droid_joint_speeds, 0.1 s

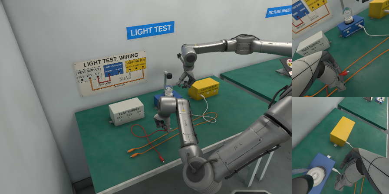R joints 81 26 -73 60 -103 89 -15, 714 -8 169, 33 43 -84, -29 -80 -52, 8, tips 17 34 122, 19 68 124, 7 47 80, -11 43 71. L joints 21 45 -26 114 47 -81 30, 579 283 64, -24 -6 -97, -94 26 22, 0, tips 18 -39 121, 19 -60 123, 7 -49 68, -11 -47 60. Torso joints 766. Base. Camera 46 898 777, 64 -57 -52, -68 -73 -4

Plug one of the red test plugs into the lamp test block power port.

[0.00, 0.00, 0.00, 0.00, 0.00, 0.00, 0.00, 0.93, 0.000, 0.000, 0.000, 0.000, 0.000, 0.000, 0.000, 0.000, 0.000, 0.000, 0.000, 0.000, 0.17, -0.24, -0.12, -0.07, -0.34, -0.43, 0.73, 1.00, 0.000, 0.000, 0.000, 0.000, 0.000, 0.000, 0.000, 0.000, 0.000, 0.000, 0.000, 0.000, 0.000, 0.000, 0.000, 0.00]
